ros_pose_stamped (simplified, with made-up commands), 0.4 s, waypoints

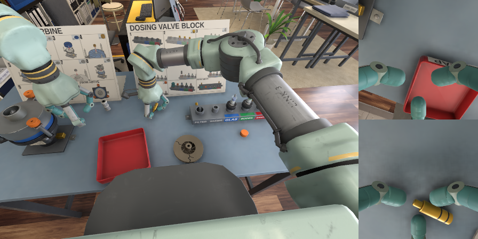R 530 62 4, -1 0 -100, 94 -33 -1, 30, tips 0 -23 133, 20 11 132, -19 12 133. L 413 268 135, 0 0 -100, 85 -53 0, 33, tips 0 25 133, 22 -12 132, -21 -12 132. Base. Head -6 52. Camera 101 -5 489, 61 -6 -79, -10 -99 0
right_pose: {position: {x: 0.5302, y: 0.0615, z: 0.0043}, orientation: {x: -0.816, y: -0.578, z: 0.002, w: 0.003}}
right_gripper: {position: 0.0299}
right_thumb: {thumb_x: 0.0000, thumb_y: -0.0232, thumb_z: 0.1326}
right_index: {index_x: 0.0202, index_y: 0.0110, index_z: 0.1322}
right_middle: {middle_x: -0.0194, middle_y: 0.0116, middle_z: 0.1328}
left_pose: {position: {x: 0.4132, y: 0.2677, z: 0.1346}, orientation: {x: 0.876, y: 0.483, z: -0.002, w: 0.001}}
left_gripper: {position: 0.0331}
left_thumb: {thumb_x: 0.0000, thumb_y: 0.0246, thumb_z: 0.1328}
left_index: {index_x: 0.0216, index_y: -0.0121, index_z: 0.1323}
left_middle: {middle_x: -0.0212, middle_y: -0.0120, middle_z: 0.1323}
base: {forward: 0.0000, left: 0.0000, turn_left: 0.000}
head: {pan: -0.102, tilt: 0.908}

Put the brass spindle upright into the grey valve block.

right_pose: {position: {x: 0.5304, y: 0.0618, z: 0.0008}, orientation: {x: -0.816, y: -0.578, z: 0.001, w: 0.002}}
right_gripper: {position: 0.0311}
right_thumb: {thumb_x: 0.0000, thumb_y: -0.0230, thumb_z: 0.1326}
right_index: {index_x: 0.0202, index_y: 0.0115, index_z: 0.1320}
right_middle: {middle_x: -0.0193, middle_y: 0.0111, middle_z: 0.1324}
left_pose: {position: {x: 0.4135, y: 0.2681, z: 0.1344}, orientation: {x: 0.876, y: 0.482, z: 0.000, w: 0.000}}
left_gripper: {position: 0.0329}
left_thumb: {thumb_x: 0.0000, thumb_y: 0.0241, thumb_z: 0.1328}
left_index: {index_x: 0.0217, index_y: -0.0121, index_z: 0.1323}
left_middle: {middle_x: -0.0212, middle_y: -0.0121, middle_z: 0.1322}
base: {forward: 0.0003, left: 0.0003, turn_left: -0.001}
head: {pan: -0.100, tilt: 0.908}
